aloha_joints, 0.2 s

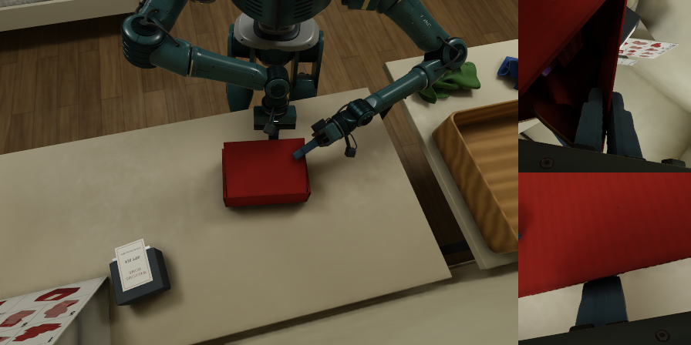R joints 96 12 -108 107 -105 72 -88, 413 17 117, 26 3 -96, 11 -99 0, 0. L joints 33 59 -63 119 -136 8 -57, 454 87 133, 57 -78 -26, 44 2 90, 6. Torso joints 386. Base. Camera 832 0 896, -38 -2 -92, -8 100 1
[0.581, 1.023, -1.099, 2.073, -2.372, 0.140, -1.002, 0.06, 1.683, 0.213, -1.888, 1.868, -1.833, 1.253, -1.533, 0.00, 0.386, 0.000, 0.000, 0.000]

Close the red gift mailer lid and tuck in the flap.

[0.468, 0.995, -1.032, 2.057, -2.472, 0.084, -1.057, 0.04, 1.669, 0.212, -1.899, 1.849, -1.845, 1.237, -1.559, 0.00, 0.386, 0.000, 0.000, 0.000]
